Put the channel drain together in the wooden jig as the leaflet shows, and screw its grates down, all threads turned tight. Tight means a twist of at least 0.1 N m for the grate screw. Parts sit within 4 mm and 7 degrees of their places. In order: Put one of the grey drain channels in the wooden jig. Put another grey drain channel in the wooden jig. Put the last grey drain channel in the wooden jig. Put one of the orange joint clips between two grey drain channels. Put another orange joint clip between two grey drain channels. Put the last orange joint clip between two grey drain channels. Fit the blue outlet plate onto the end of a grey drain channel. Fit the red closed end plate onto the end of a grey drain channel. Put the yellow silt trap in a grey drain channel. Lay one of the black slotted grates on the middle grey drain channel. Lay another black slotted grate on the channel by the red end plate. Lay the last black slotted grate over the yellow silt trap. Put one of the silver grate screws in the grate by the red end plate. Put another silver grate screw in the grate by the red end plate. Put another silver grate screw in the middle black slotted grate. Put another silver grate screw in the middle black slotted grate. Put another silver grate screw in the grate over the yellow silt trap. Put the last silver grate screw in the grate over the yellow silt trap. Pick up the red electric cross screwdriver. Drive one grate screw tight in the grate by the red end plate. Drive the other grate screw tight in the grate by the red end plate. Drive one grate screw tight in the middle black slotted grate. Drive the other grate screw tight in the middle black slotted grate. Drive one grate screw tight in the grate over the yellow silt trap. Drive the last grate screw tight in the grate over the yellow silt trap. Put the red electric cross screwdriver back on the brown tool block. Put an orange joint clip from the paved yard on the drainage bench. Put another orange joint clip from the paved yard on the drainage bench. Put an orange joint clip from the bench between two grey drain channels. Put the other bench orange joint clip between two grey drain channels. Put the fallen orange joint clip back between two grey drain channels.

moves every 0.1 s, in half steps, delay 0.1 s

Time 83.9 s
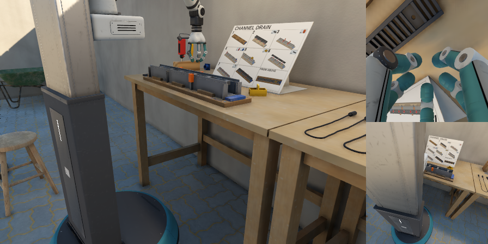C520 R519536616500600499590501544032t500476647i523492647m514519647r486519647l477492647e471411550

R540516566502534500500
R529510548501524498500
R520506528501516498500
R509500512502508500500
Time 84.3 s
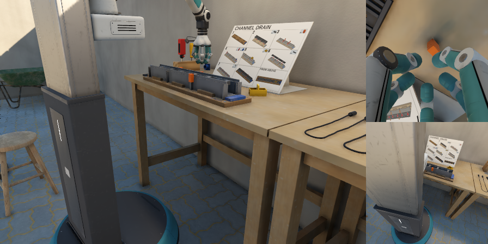C520 R526539627500600499597500525032t500476647i523492647m514519647r486519647l477492647e475424556

hold
hold
hold
R498518499502512500500
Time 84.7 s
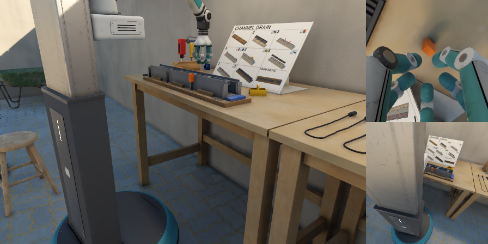C520 R527539628500600500597500524032t500476647i523492647m514519647r486519647l477492647e475425556

R498538499502522500500
R496550499500524500500
R498550499500522500500
R497544497500514500500
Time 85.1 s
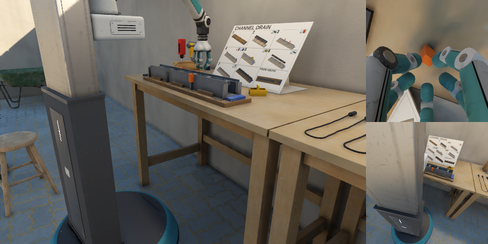C520 R526549628500600500600500507032t500476647i523492647m514519647r486519647l477492647e476431558

R499532496
R499516496
hold
hold
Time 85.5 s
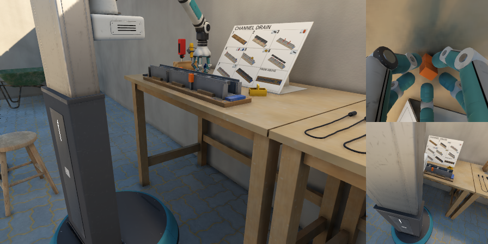C520 R526554628500600500600500505032t500476647i523492647m514519647r486519647l477492647e476434559

R500498498t500506500i496502500m496496501
hold
Rm497496500
Rm497495500
Rm497495500
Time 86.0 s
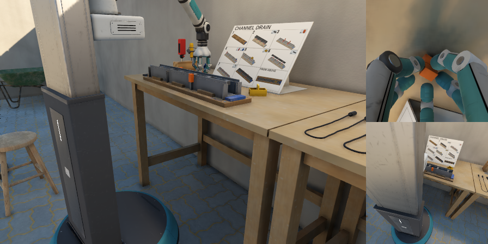C520 R526554628500600500600500505025t500482647i519494647m511515648r486519647l477492647e476434559

Rm497495500
Rm496494499
Rt500501499m496494498
Rt500502498m495493497
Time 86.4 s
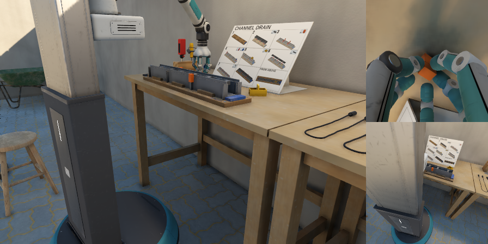C520 R526554628500600500600500505022t500480647i519494647m508512649r486519647l477492647e476434559

Rt500504498
Rt500506497
Rt500507497
hold
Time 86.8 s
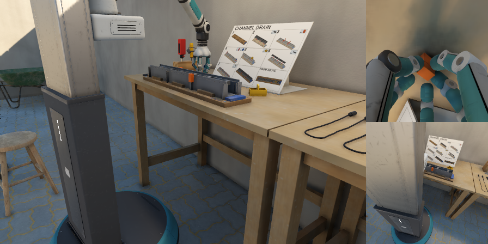C520 R526554628500600500600500505021t500481647i519494647m506512649r486519647l477492647e476434559

R501494498
R501490498
R500486498
R499482496
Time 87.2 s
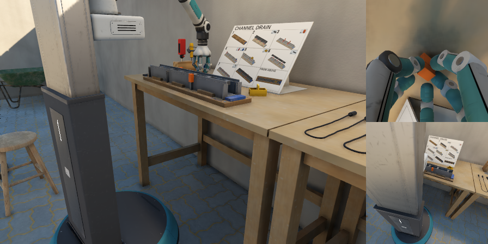C520 R526552628500600500600500505021t500481646i519494647m506512649r486519647l477492647e476433558

R499470494
R496454493500496500500
R486436479500486500500
R471426460500474500500
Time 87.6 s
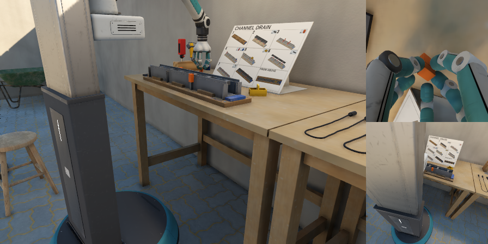C520 R524543626500600500599500510021t500481646i519494647m506512649r486519647l477492647e474425556

R458426443500462500500
R449432428500450500500
R444442419500444500500
R441450416498440500500
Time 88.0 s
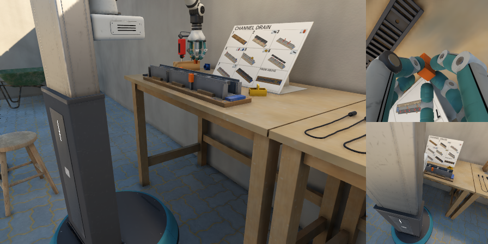C520 R514529612501600501590499544021t500481646i519494647m506512649r486519647l477492647e467403545

R439454416499436502500
R439456414499434502500
R438460413498430500500
R436464413500426500500
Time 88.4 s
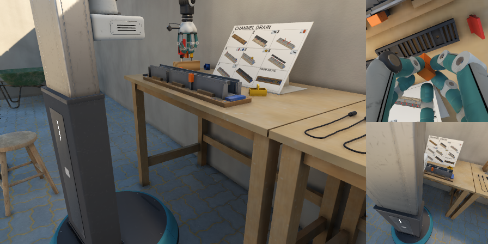C520 R500519594501600501557499582021t500481646i519494647m506512649r486519647l477492647e457387532

R436474411498424500500
R438486411498422500500
R438506413498426500500
R443524415498434500500
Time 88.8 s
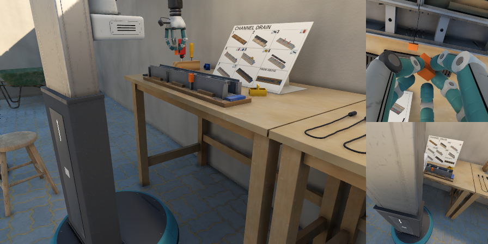C520 R485517575501600501502499600021t500481646i519494647m506512649r486519647l477492647e447377519

R456542433498448500500
R469554452500466502500
R485552475500484502500
R496540491500494500500
